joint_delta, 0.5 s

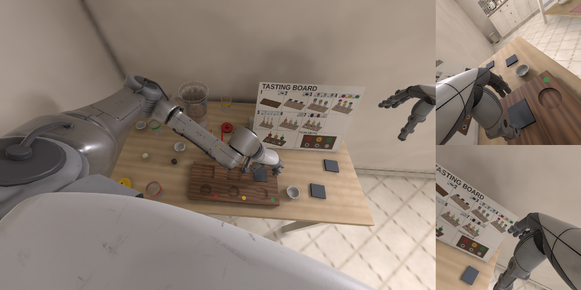R joints 31 64 -20 124 55 -81 39, 612 -344 332, 0 0 -100, 98 19 0, 104, tips 9 -10 133, 25 112 135, 6 113 135, -11 113 131. L joints 57 35 -98 115 24 -42 46, 446 -55 66, 0 0 -100, -33 94 0, 70, tips 12 -8 134, 25 -94 135, 7 -94 135, -11 -43 71. Torso joints 922. Base. Head 21 58. Camera 120 23 726, 49 19 -85, 35 -94 0

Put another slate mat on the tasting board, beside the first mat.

R501500500501500499501500t500500500i500500500m500500500r500500500 L574347511385606499467500t500500500i500500500m500499500r500500500 B500500500 E499499
